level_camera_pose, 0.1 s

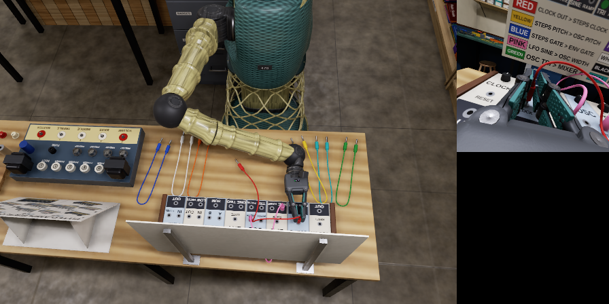R 156 1220 384, 1 2 -100, -100 1 -1, 12. Base. Camera 2160, -6 88 46, 100 7 0
R539805346501502400400501499012 B500500500

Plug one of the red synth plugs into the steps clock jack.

R539807346501503400400501499000
